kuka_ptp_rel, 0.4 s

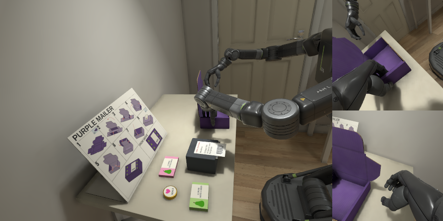R joints 64 51 -57 95 70 -52 41, 583 -193 946, 3 47 -88, 99 8 7, 26, tips 15 26 124, 21 67 125, 4 67 125, -12 68 121, -27 70 109. L joints 73 32 -72 72 102 -69 -58, 538 109 857, 0 0 -100, -1 100 0, 8, tips 16 -39 123, 21 -62 126, 4 -61 126, -12 -60 120, -28 -57 109. Torso joints 274. Base. Camera 409 942 1382, 37 -81 -45, -93 -34 -14

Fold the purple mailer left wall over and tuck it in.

R: PTP_REL {A1 1.99, A2 -4.92, A3 0.47, A4 -9.85, A5 4.20, A6 -0.05, A7 -7.99}
L: PTP_REL {A1 0.71, A2 0.66, A3 0.26, A4 1.63, A5 -0.01, A6 -0.52, A7 1.40}
L: GRIP(17.2)
L: SET_thumb({thumb_x -0.4, thumb_y 8.8, thumb_z 0.8})
L: SET_index({index_x 0.1, index_y -6.1, index_z 0.2})
L: SET_middle({middle_x 0.0, middle_y -6.0, middle_z 0.2})
L: SET_ring({ring_x 0.0, ring_y -6.8, ring_z 0.5})
L: SET_little({little_x 0.1, little_y -8.8, little_z 0.1})
